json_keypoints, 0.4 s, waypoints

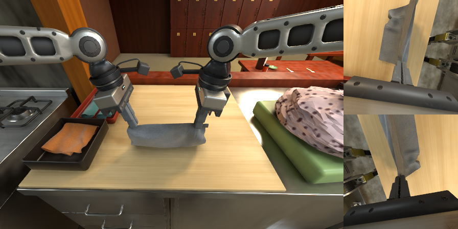R 422 -75 135, -1 14 -99, 100 -3 -2, 2. L 428 110 134, -2 -26 -97, -100 3 2, 2. Base. Head 0 40. Camera 125 0 415, 77 0 -64, 0 -100 0
{"right": {"points": [423.3, -91.7, 253.4, 410.7, -74.7, 134.7, 432.8, -75.3, 134.3]}, "left": {"points": [430.6, 141.5, 250.0, 416.8, 110.5, 134.4, 438.6, 109.9, 134.0]}, "base": [0.0, 0.0, 0.000], "head": [-0.001, 0.697]}

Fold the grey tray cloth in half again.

{"right": {"points": [404.7, -90.6, 223.0, 384.1, -73.7, 105.4, 407.0, -74.4, 103.6]}, "left": {"points": [411.9, 141.4, 220.1, 390.9, 111.4, 105.3, 413.7, 110.7, 103.6]}, "base": [0.2, 0.0, 0.000]}
